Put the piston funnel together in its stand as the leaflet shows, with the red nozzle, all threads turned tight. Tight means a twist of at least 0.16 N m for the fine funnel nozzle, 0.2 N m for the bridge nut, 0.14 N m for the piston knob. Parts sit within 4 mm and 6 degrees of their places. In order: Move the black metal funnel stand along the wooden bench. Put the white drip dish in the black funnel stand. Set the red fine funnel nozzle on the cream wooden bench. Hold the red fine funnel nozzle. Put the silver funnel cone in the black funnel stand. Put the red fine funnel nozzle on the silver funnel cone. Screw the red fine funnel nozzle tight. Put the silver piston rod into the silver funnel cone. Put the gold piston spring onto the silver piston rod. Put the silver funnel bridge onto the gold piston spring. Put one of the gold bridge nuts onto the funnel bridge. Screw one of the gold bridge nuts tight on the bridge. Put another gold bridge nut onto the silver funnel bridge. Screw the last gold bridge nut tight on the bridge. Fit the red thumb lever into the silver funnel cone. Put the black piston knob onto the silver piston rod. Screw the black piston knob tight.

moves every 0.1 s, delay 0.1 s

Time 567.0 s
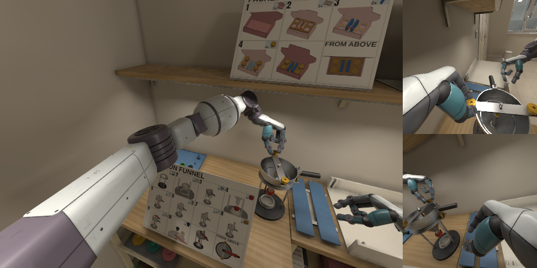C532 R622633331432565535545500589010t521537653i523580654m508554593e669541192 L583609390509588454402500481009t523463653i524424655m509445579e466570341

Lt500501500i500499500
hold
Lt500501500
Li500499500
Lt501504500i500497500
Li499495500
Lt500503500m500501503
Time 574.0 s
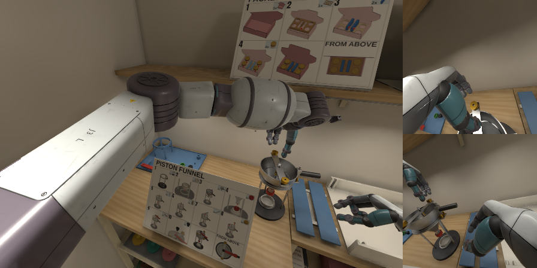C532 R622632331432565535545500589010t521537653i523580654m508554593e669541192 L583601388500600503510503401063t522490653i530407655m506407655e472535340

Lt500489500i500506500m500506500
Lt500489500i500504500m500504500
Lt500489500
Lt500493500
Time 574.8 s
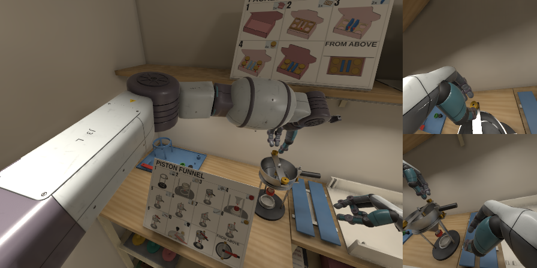C532 R622632331432565535545500589010t521537653i523580654m508554593e669541192 L583601388500600503510503401026t522467652i530422654m506420653e472535340

Lt501482496i500511497m500506499
Lt499499500i500498500m500499500
Lm500497501
Li500492502
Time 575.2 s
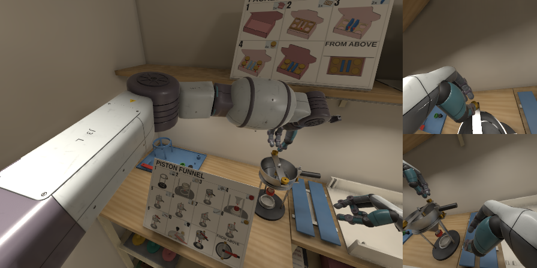C532 R622632331432565535545500589010t521537653i523580654m508554593e669541192 L583601388500600503510503401012t522457651i530426653m506422653e472535340

Lt500504501
hold
Le500506501
L500501500
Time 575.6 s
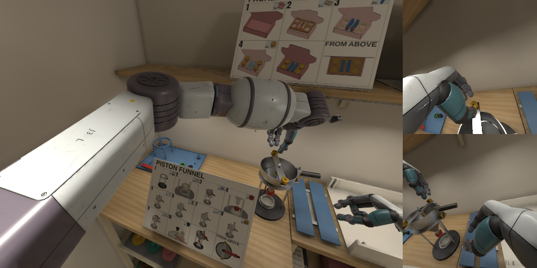C532 R622632331432565535545500589010t521537653i523580654m508554593e669541192 L583601388500600503510503401027t521466653i530418655m506418654e472535340

L500502500e500513501
L500501500500499500500e500513501
L500503500e500514501
L500503500e500513502
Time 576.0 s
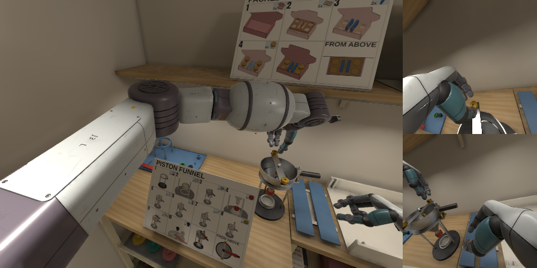C532 R622633331432565535545500589010t521537653i523580654m508554593e669541192 L583602388500600503511503401027t521466653i530418655m506418654e472540341

L501502500e499513501
L501503500e500512501
L500503500e500508500
L500504499
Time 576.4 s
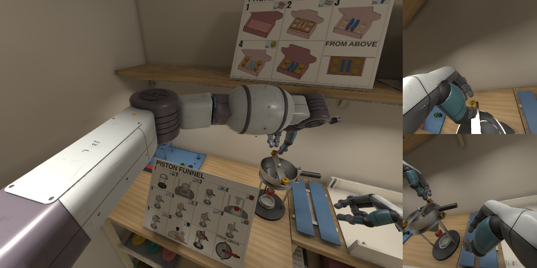C532 R622632331432565535545500589010t521537653i523580654m508554593e669541192 L584603388500600503511503401027t521466653i530418655m506418655e472545341

L500504500
L500504500
L500504500
L500503500
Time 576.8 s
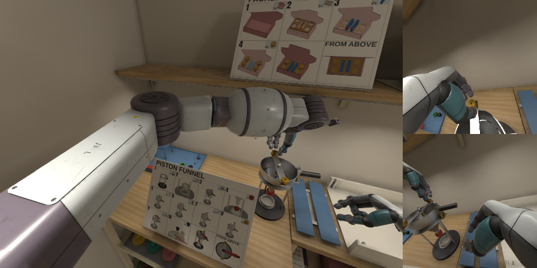C532 R622632331432565535545500589010t521537653i523580654m508554593e669541192 L584605388500600503511503401027t521466653i530418655m506418654e472547341

L500504500
L500504500
L500504500
L500504500
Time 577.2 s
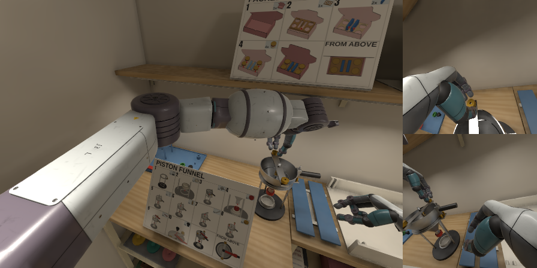C532 R622632331432565535545500589010t521537653i523580654m508554593e669541192 L584606388500600503511503401027t521466653i530418655m506418654e472547341

L500503500
L500503500
L500503500
L500503500
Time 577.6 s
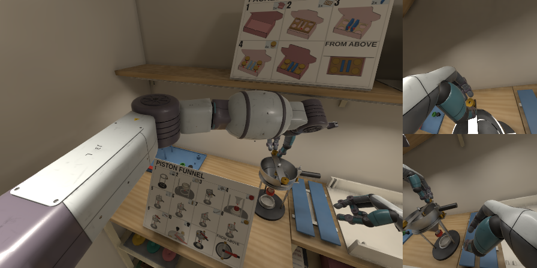C532 R622632331432565535545500589010t521537653i523580654m508554593e669541192 L584608388500600503511503401027t521466653i530418655m506418654e472548341

hold
L500501500
L500501500
hold
L500501500
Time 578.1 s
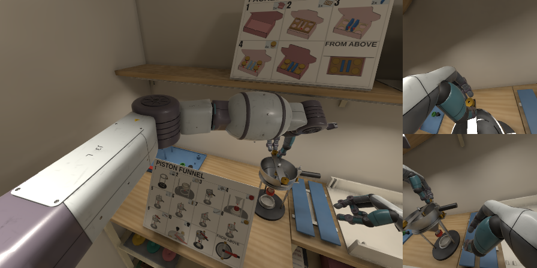C532 R622632331432565535545500589010t521537653i523580654m508554593e669541192 L584608388500600503511503401027t521466653i530418655m506418654e472549341

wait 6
L500499500
hold
hold
hold
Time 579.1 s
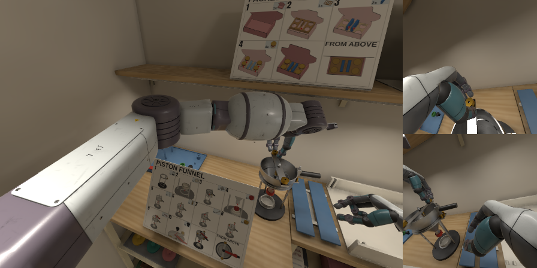C532 R622632331432565535545500589010t521537653i523580654m508554593e669541192 L584608388500600503511503401027t521466653i530418655m506418654e472549341

L499500502498500500500t500498500i500502500m500502500
L499500503497500500500t500495500i500505500m500505500
Lt500495500i500505500m500505500
Lt500495500i500505500m500505500
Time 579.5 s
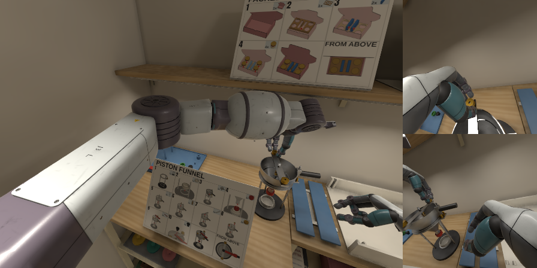C532 R622632331432565535545500589010t521537653i523580654m508554593e669541192 L583608388500600500511500401022t521463653i530421655m506421655e472549341

Lt500501500i500505500m500505500
Li500501500m500505500
Lt501494499i500504499m500501499
L500500500500501500500t502482495i500510496m500503497
L500500500500506500500t503472491i499516494m500506496
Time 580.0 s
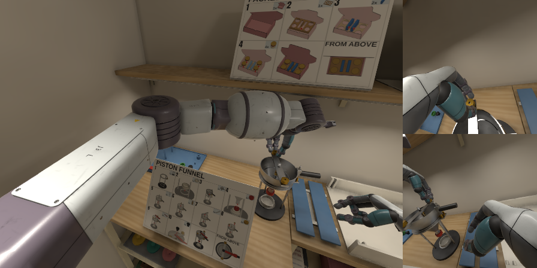C532 R622632331432565535545500589010t521537653i523580654m508554593e669541192 L583608388500600500511500401018t521463653i530424655m506426655e472549341

L500500500500511500500t502478493i499513495m500506497
L500499500500515499500t502478493i499513496m501506498e484498503
L500499500500517499500t502476492i500515495m501507498
L499499500500519499500i500516494
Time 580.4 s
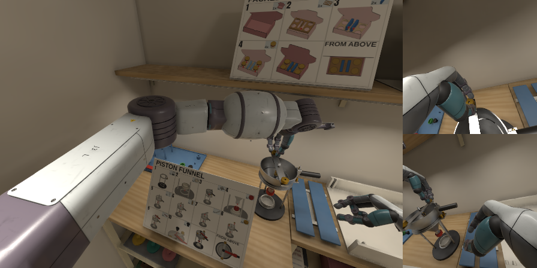C532 R622632331432565535545500589010t521537653i523580654m508554593e669541192 L583608388500600500497500400014t522460653i529425654m505426654e468549342

L500500500500519499500t501473490i499518493m501508497
L499500501500519499500t501473490i499518493
L500499500500520500500e483500502
L499499501500520500500
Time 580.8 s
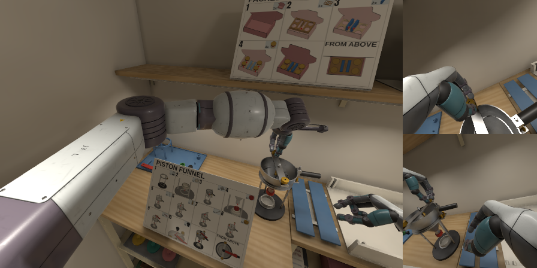C532 R622632331432565535545500589010t521537653i523580654m508554593e669541192 L583608388500600501471500404013t523460653i530426654m506427654e461550343

L500499501499519499500
L499500501499517499500
L500499500500514499500
L500499500500509499500t498473489
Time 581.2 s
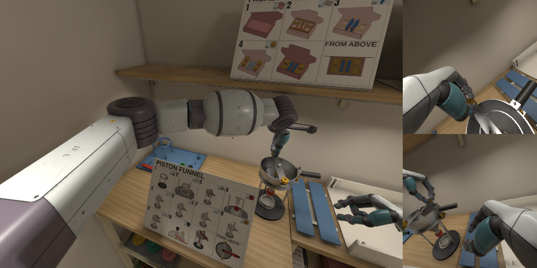C532 R622632331432565535545500589010t521537653i523580654m508554593e669541192 L583608388499600500448500415013t525460653i530425654m506427654e455551344

hold
hold
hold
Lt498486496i499509497m500504498
Lt500500501i500501500m500501500
